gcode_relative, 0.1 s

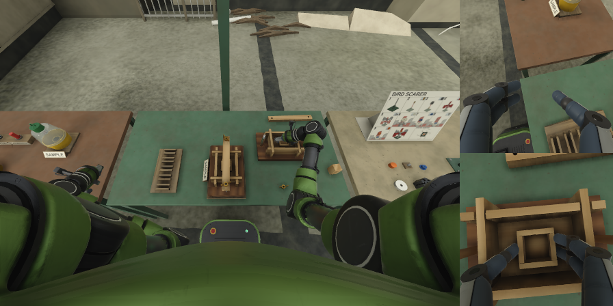R 602 -315 74, 36 -3 -93, 0 -100 3, 52, tips 0 -34 145, 12 35 146, -12 35 146. L 301 558 243, 16 51 -85, 95 -31 0, 50, tips 0 34 145, 12 -33 146, -12 -33 147. Base. Head 0 62. Camera 97 0 875, 47 0 -88, 0 -100 0

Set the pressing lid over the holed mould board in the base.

T1 G91 G1 X0.0 Y0.1 Z-1.9 A0.0 B0.0 C0.0 S37.5
T2 G91 G1 X0.0 Y0.0 Z0.0 A0.0 B0.0 C0.0 S50.0
